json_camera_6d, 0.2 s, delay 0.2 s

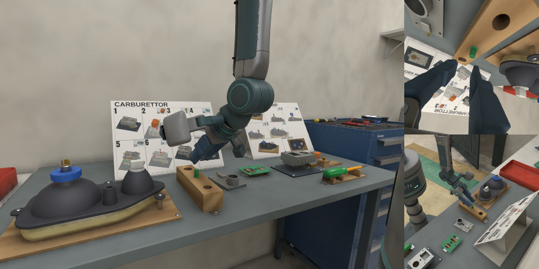R -19 66 588, -49 59 64, -74 11 -66, 31. Base. Camera 285, 2 -98 -18
{"arm": {"position": [-0.019, 0.066, 0.588], "rotation": [0.463, 0.800, -0.381, -0.739, 0.111, -0.664], "gripper": 0.031}, "base": [0.000, 0.000, 0.000]}

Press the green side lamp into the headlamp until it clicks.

{"arm": {"position": [-0.029, 0.096, 0.600], "rotation": [0.463, 0.800, -0.382, -0.739, 0.110, -0.664], "gripper": 0.025}, "base": [0.000, 0.000, 0.000]}
